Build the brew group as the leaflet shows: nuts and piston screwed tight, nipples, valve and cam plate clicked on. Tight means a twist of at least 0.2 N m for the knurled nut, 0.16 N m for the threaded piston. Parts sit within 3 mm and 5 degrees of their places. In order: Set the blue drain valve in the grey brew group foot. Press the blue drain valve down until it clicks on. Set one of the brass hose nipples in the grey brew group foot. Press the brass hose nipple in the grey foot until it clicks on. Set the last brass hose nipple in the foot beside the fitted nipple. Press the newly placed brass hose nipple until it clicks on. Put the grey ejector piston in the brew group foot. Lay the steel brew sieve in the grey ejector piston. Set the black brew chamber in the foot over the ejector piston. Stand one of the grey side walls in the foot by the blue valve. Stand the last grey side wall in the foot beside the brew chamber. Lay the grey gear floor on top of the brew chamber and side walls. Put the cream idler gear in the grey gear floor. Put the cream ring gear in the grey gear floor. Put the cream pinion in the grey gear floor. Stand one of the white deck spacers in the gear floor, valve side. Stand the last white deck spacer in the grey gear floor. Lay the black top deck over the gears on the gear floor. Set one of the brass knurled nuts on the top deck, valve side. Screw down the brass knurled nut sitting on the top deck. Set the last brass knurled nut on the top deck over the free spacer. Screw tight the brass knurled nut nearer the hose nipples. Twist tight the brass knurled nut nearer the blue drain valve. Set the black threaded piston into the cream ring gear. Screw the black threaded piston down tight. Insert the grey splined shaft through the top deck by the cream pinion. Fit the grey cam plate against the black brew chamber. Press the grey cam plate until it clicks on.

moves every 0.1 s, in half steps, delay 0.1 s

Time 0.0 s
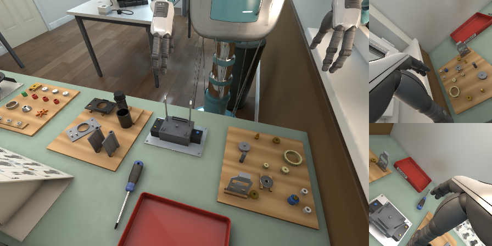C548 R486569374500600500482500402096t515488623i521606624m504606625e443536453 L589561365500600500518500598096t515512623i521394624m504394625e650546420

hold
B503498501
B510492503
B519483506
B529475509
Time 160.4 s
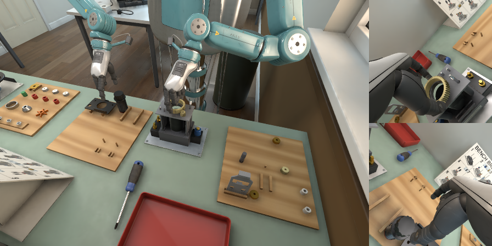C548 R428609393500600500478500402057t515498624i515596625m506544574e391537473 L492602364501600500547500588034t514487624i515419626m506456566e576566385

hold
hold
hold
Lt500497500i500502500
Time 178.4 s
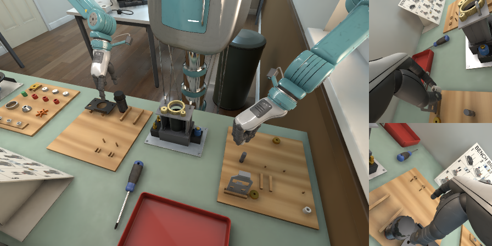C548 R428609393499600500478500402057t515498624i515596625m506544574e391537473 L536604330501600496596500530003t515468624i516442626m507456567e611530378

L411460581494584504500e456516471
L416464585494584504500
L421468589492586503500
L430474586490584503500
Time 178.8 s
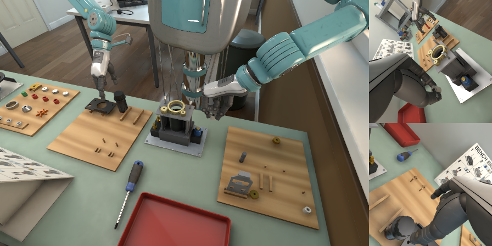C548 R428609393499600500478500402057t515498624i515596625m506544574e391537473 L516595348494600493595504469003t515468624i516442626m507456566e603534373

L441480575490576503500
L461492553493554501500
L481502531496532500500
L495504513
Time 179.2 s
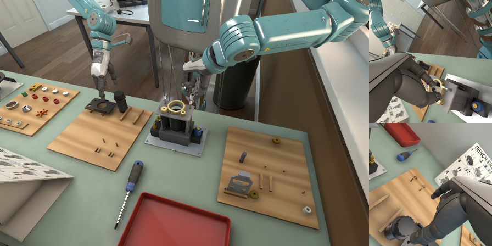C548 R428609393500600500478500402057t515498624i515596625m506544574e391537473 L504591363488599491566501424003t515468624i516442626m507456566e590538368

L498502504500504500500t502495498
hold
hold
L501506498
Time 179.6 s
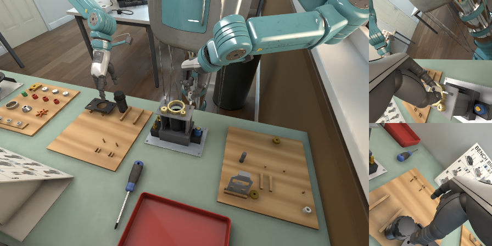C548 R428609393500600500478500402057t515498624i515596625m506544574e391537473 L503592365487599491560500420004t516468624i516442626m507456566e588539368

L503512497
L504516500
L503516499t499495499
L503514499
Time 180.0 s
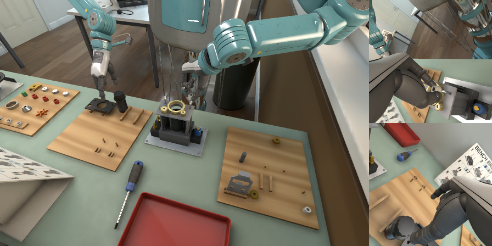C548 R428609393500600500478500402057t515498624i515596625m506544574e391537473 L503594365487599491561500420004t516468624i516442626m507456566e588540368

L500514500
L500524500
L500536500
L501536498
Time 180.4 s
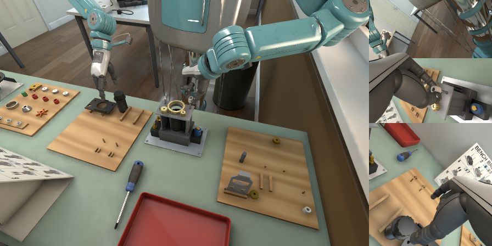C548 R428609393500600500478500402057t515498624i515596625m506544574e391537473 L503597365487599491561501420004t515468624i516442626m507456566e588541369

L501528498
L501516498
hold
L502502501
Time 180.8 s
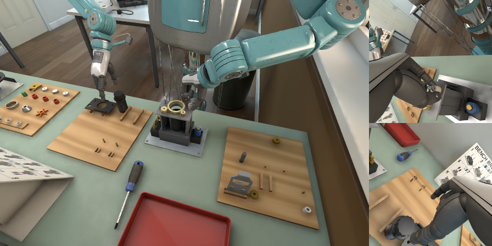C548 R428609393500600500478500402057t515498624i515596625m506544574e391537473 L503603365487599491561500420003t515467624i516442626m507456566e587544370

hold
Lt501496499i501505498
L501498498t500499500i500502500
Lt500501500i500499500
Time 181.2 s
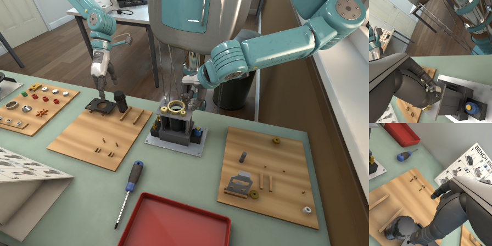C548 R428609393500600500478500402057t515498624i515596625m506544574e391537473 L504604365487599491561500420003t515467624i516441626m507456566e587544370

Lt500502500i500499500
Lt500502500i500499499
Lt500503500i500498500
Lt500503500i499497500
Lt500501500
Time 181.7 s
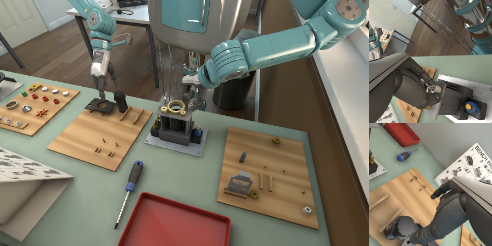C548 R428609393500600500478500402057t515498624i515596625m506544574e391537473 L504603364488599491561500420008t515470624i516438626m507456566e587544370

Li499496500m500500502
Li500498499m500501504
Lm500502504
Lm499501504
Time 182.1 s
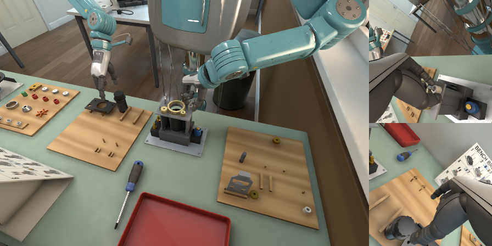C548 R428609393500600500478500402057t515498624i515596625m506544574e391537473 L504603364488599491561500420010t515471624i515435625m507457569e587544370

L499496502
L499484502m500500502
L503466497500496500500t500503500i500497500m500499502
L514446486503482499500e528468494
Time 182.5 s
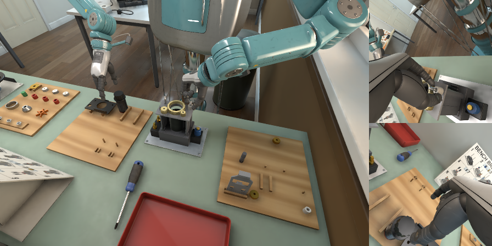C548 R428609393500600500478500402057t515498624i515596625m506544574e391537473 L504601365487599491561500421009t515471624i515435625m506458572e588543369

L531436472506464500500e549456501
L558454448509438499500
L579480426512418498500
L593506415512412498500
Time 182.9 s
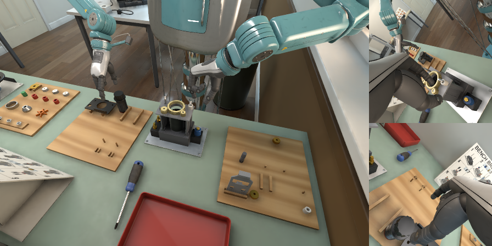C548 R428609393500600500478500402057t515498624i515596625m506544574e391537473 L515590354492599492588503453014t515474624i515432625m506457574e603533372

L594522413508414497500
L593534415506418496500
L592540417506420496500
L592546417504422495500
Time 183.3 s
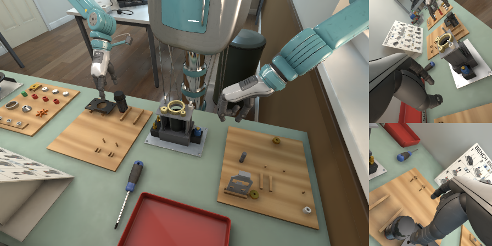C548 R428609393500600500478500402057t515498624i515596625m506544574e391537473 L533595338498600495600503506014t515474624i515432625m506457574e612527378

L591548418502424494500
L589550419500424494500
L589552419499424493500
L586556421499424493500
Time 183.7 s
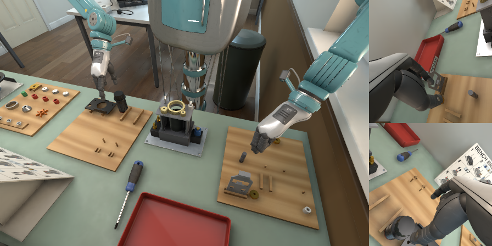C548 R428609393500600500478500402057t515498624i515596625m506544574e391537473 L552606321504600498581498559014t515474624i515432625m506457574e616525381

L586558421497422492500
L584560420497422490500e465548486
L584560420496420490500e454556486
L578560426494422489500e440564482
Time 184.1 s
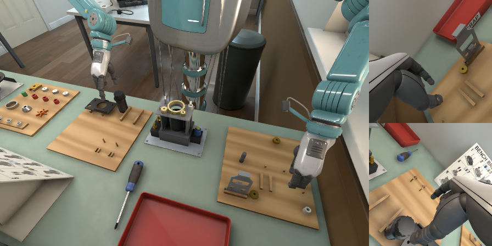C548 R428609393499600500478500402057t515498624i515596625m506544574e391537473 L571618304510600501536496593014t515474624i515432625m506457574e612532380

L567558436491426490500e428566480
L546546456493446491500
L524532477496468494500
L508516490497484497500
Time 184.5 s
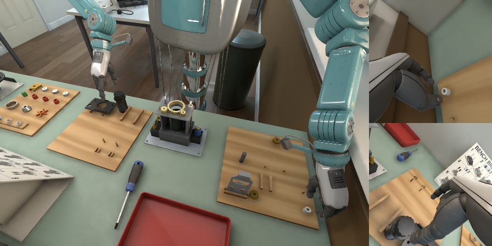C548 R428609393499600500478500402057t515498624i515596625m506544574e391537473 L584628293514599502491499600014t515474624i515432625m506457574e599544376

hold
hold
hold
hold
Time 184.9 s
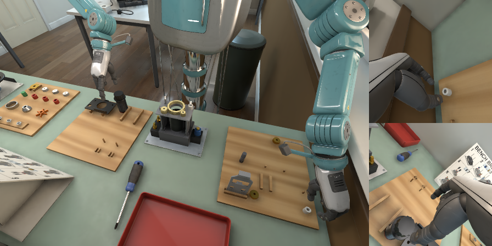C548 R428609393500600500478500402057t515498624i515596625m506544574e391537473 L585629292515599502486500599014t515474624i515432625m506457574e596546375

L498518499501502498500
L496534498
L496540498
L498536499
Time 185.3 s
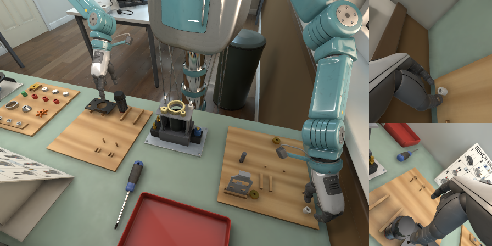C548 R428609393500600500478500402057t515498624i515596625m506544574e391537473 L584634292516599502487500599014t515474624i515432625m506457574e592548375

L497522501
L500508500
hold
L500500500t501497500i500501500
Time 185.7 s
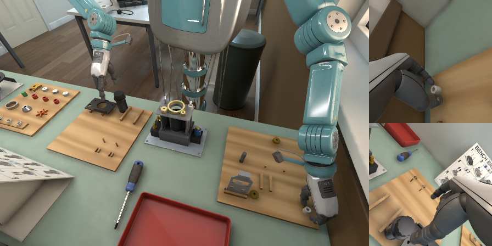C548 R428609393500600500478500402057t515498624i515596625m506544574e391537473 L584638292516599502487500599014t515474624i515432625m506457574e588551375

Lt501495500i500504500
Lt500495500
Lt500496500i500504500
Lt500497500i500504500
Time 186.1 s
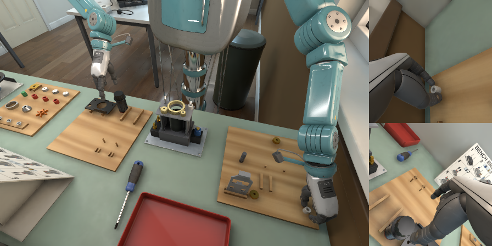C548 R428609393500600500478500402057t515498624i515596625m506544574e391537473 L584638292516599502487500599007t515469624i515436625m506457574e587551375

Lt500497500i500504500
Lt500497500i500504500
Lt500496500i501504500
Lt500499500i500501500
Lt500496498i500504498m500500498
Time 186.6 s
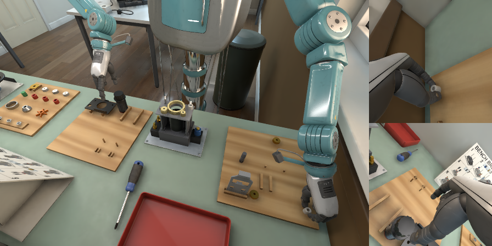C548 R428609393500600500478500402057t515498624i515596625m506544574e391537473 L584638292516599502487500599003t515466625i516439626m506457574e588551375

Lm500500497
Lt500494499i501506499m500500497
Lm500500497
Lm500500497
Lm500500497
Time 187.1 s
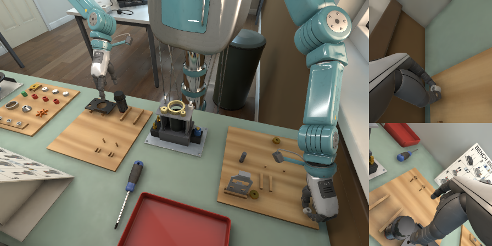C548 R428609393500600500478500402057t515498624i515596625m506544574e391537473 L584638292516599502487500599003t515466624i516440626m506456570e588551375

L500498500
L500488500
L497472501500502500500m500500498
L488444508500506500500
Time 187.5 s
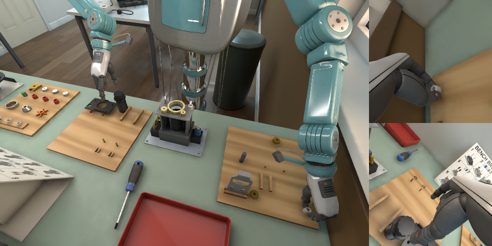C548 R428609393500600500478500402057t515498624i515596625m506544574e391537473 L584637292516599502487500599002t515466625i516440626m506456568e589550375

L472424521502510501500
L451418541501518503500
L433424555501524503500
L420434565501526503500
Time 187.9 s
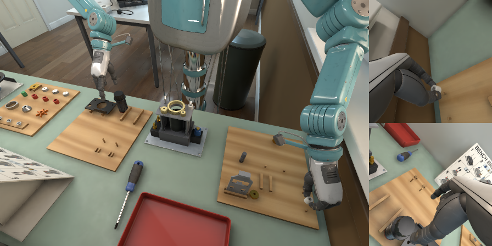C548 R428609393500600500478500402057t515498624i515596625m506544574e391537473 L578623296516599501495500600003t515466625i516440626m506456566e602543377

L414444569501526503500e530464506
L411454572502526501500e517474500
L408458573502526501500
L406462572502526501500
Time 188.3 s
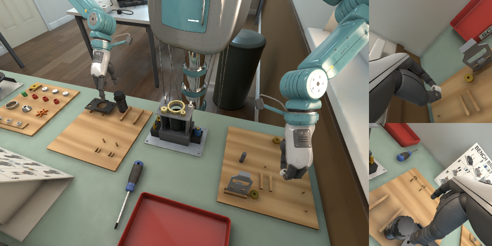C548 R428609393500600500478500402057t515498624i515596625m506544574e391537473 L561610310515599498514500599002t515466625i516440626m506456566e609535379

L406464572501524503500
L405470574501524503500
L407472575502526501500
L407474575502526501500
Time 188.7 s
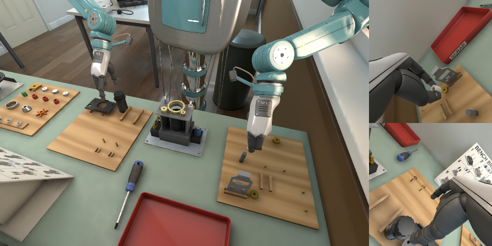C548 R428609393500600500478500402057t515498624i515596625m506544574e391537473 L541603326513599495532500595002t515466625i516440626m506456566e608536379

L405474574500526500500e459528483
L405476574500526500500t501494498e449530482
L405476576500526500500
L405478576500526500500
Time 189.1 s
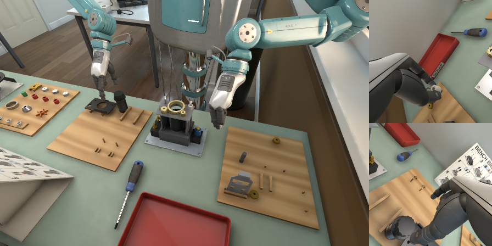C548 R428609393499600500478500402057t515498624i515596625m506544574e391537473 L521597341512599493550500587002t515466625i516440626m506456566e600543376

L405480576500526500500
L405482576501528498500
L405486574501528498500e414528489
L411490570500528500500e417520492
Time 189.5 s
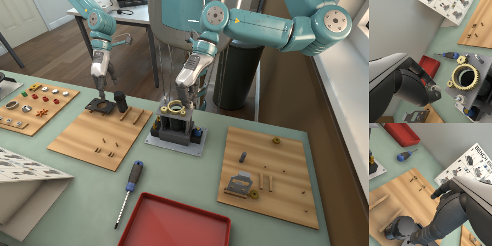C548 R428609393499600500478500402057t515498624i515596625m506544574e391537473 L500593358511599490566500575002t515466624i516440626m506456566e584551373

L423494562500526500500
L448500544500518500500
L468506526500512500500
L487506512
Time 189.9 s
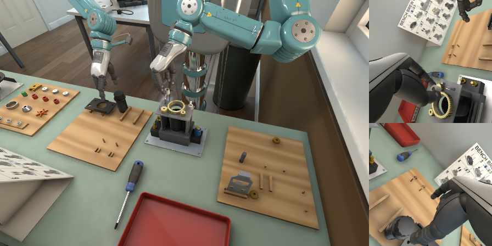C548 R428609393500600500478500402057t515498624i515596625m506544574e391537473 L484591370510599488578500563002t515466624i516440626m506456566e569555372

L497502503500502500500
L500500500
hold
L500502500
L501508498
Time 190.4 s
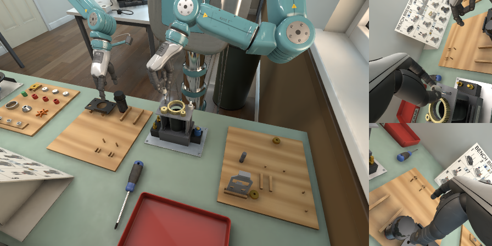C548 R428609393500600500478500402057t515498624i515596625m506544574e391537473 L482592372510599488580500560002t515466624i516440626m506456566e567556373

L503514497
L503516499
L502518501
L500524500
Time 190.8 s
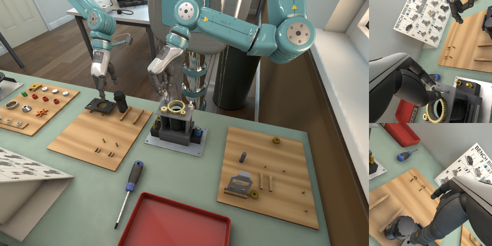C548 R428609393500600500478500402057t515498624i515596625m506544574e391537473 L483595371510599488580500560002t515466624i516440626m506456566e568556373

L500530500
L500536500
L500536500
L500524500t502495499
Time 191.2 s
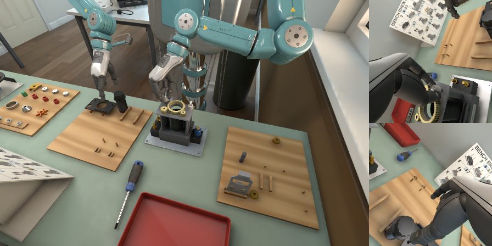C548 R428609393500600500478500402057t515498624i515596625m506544574e391537473 L483602371510599488580499560002t515466624i516440626m506456566e569558375

hold
hold
hold
Rt500499500i500501500m500500501
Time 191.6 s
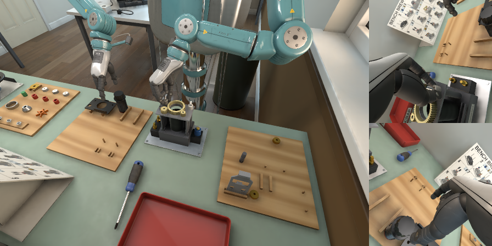C548 R428609393500600500478500402057t515498624i515596625m506544574e391537473 L483604371510599488580500560002t516466625i516440626m506456566e569559376

Rt500497500i502503500m500501511
Rt500494500i504506500m498514535
Rt500492499i505507499m498537546
Rt500494499i504506499m498557537
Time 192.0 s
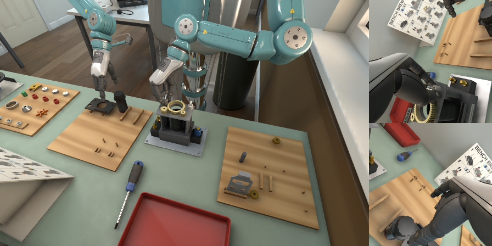C548 R428609393500600500478500402068t515493624i518602625m505549599e391537473 L483604371510599488580500560002t517466625i516440626m506456566e569559376

Rm500544516
Rm500526502 Lt500495498
Rm500512499
hold
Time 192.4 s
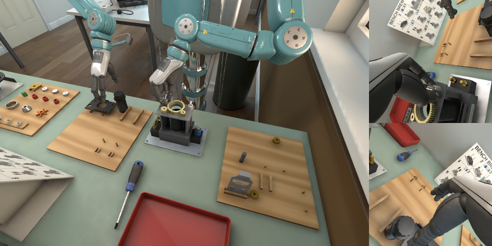C548 R428609393500600500478500402096t515488623i521606624m504601625e391537473 L483604371510599488580500560002t516466624i516440626m506456566e569559376

R495504502t500504501i500495501m500495500 Lt500498500i500503499
R484512508500504500500m500495500 Lt500500501i500501500
R466526519500508500500t500506501i500495501m500495500 L500498500t500501500i500499500
R446542528500510500500t500506500m500496500 Lt500501500i500498500
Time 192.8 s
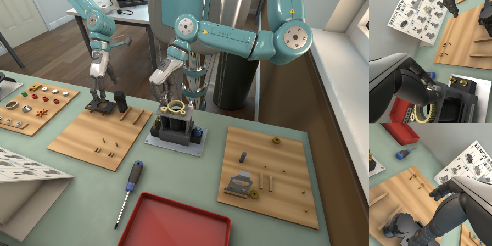C548 R426611394500600500476500403092t515492624i521598627m504600625e391538474 L483604371510599488580500560004t516467625i516440626m506456566e569559376

R433554533500512500500 L500490500t501502500i500497500
R432564535500512500500i501504498 L500476500t501503500i500497500
R447558528500510500500 L506462490502502501500t500504500i499496500m500500501
R470544516500506500500 L519454473504504502500t499509500i499491500m500499503e525466476
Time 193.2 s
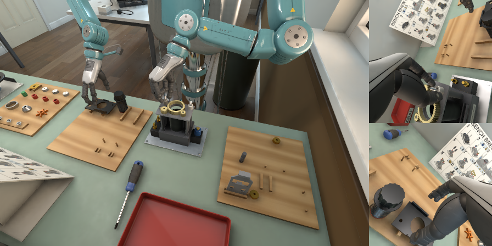C548 R412623401500600500468500405084t515497624i521595627m504597625e391540482 L483600371510599488580500560008t517469625i516437626m506456566e569559375

R487526506t500502501i500508498m500499500 L541464446506508502500t499509500m500499504
Rt500506501i500505499m500498500 L562484417507512503500m500499504
R500502500t500499500i500503498m501500500 L575504401507512503500i500498499
Rt500498500m500501500 L579518396507512505500m500500502
